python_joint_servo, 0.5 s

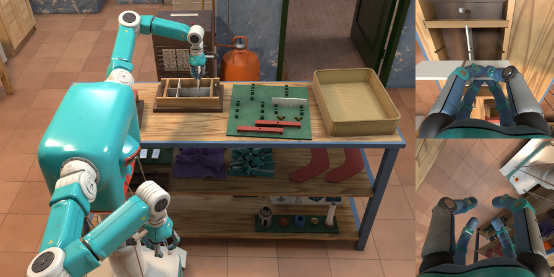R joints 22 97 1 130 109 -100 -43, 298 -402 213, 0 0 -100, 0 100 0, 34, tips 0 -24 123, 24 0 123, 0 24 123, -24 0 123. L joints 58 114 -65 104 -72 78 -40, 332 578 165, 0 1 -100, 71 -71 -1, 3, tips 0 8 123, 8 0 123, 0 -8 122, -8 0 122. Torso joints 417. Base. Camera 508 -1107 1240, -6 75 -65, 100 5 -4
right.servo_j([0.385, 1.688, 0.012, 2.261, 1.895, -1.753, -0.754])
right.gripper.move(0.034)
right.move_thumb(0.000, -0.024, 0.123)
right.move_index(0.024, 0.000, 0.123)
right.move_middle(0.000, 0.024, 0.123)
right.move_ring(-0.024, 0.000, 0.123)
left.servo_j([1.006, 1.983, -1.140, 1.811, -1.256, 1.366, -0.691])
left.gripper.move(0.003)
left.move_thumb(0.000, 0.008, 0.123)
left.move_index(0.008, 0.000, 0.123)
left.move_middle(0.000, -0.008, 0.122)
left.move_ring(-0.008, 0.000, 0.122)
torso.move(0.417)
base.move(0.000, 0.000, 0.000)

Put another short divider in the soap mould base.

right.gripper.move(0.035)
right.move_ring(-0.025, 0.000, 0.123)
left.servo_j([0.949, 1.945, -1.179, 1.824, -1.299, 1.278, -0.677])
left.gripper.move(0.000)
left.move_thumb(0.000, -0.009, 0.112)
left.move_index(-0.019, 0.002, 0.103)
left.move_middle(0.001, 0.015, 0.104)
left.move_ring(0.016, 0.002, 0.105)
